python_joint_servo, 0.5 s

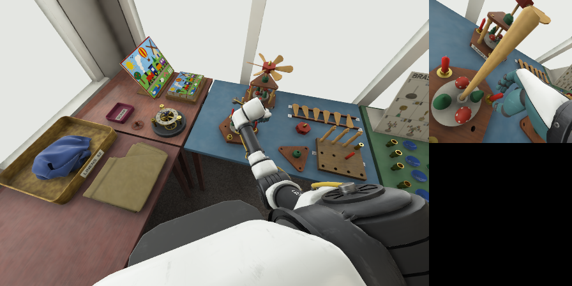R joints 19 12 77 -21 -74 57, 515 -407 80, 1 -3 -100, 54 -84 3, 28, tips 15 25 124, 24 68 125, 6 69 125, -10 40 62, -22 40 57. Torso joints 442. Base. Camera 59 -27 732, 52 -18 -83, -32 -95 0
arm.servo_j([0.338, 0.202, 1.338, -0.369, -1.297, 0.999])
arm.gripper.move(0.028)
arm.move_thumb(0.015, 0.025, 0.124)
arm.move_index(0.024, 0.068, 0.125)
arm.move_middle(0.006, 0.069, 0.125)
arm.move_ring(-0.010, 0.040, 0.062)
arm.move_little(-0.022, 0.040, 0.057)
torso.move(0.442)
base.move(0.000, 0.000, 0.000)

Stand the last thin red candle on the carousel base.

arm.servo_j([0.355, 0.215, 1.431, -0.347, -1.398, 0.953])
arm.move_index(0.024, 0.069, 0.125)
arm.move_ring(-0.010, 0.040, 0.066)
arm.move_little(-0.021, 0.040, 0.059)
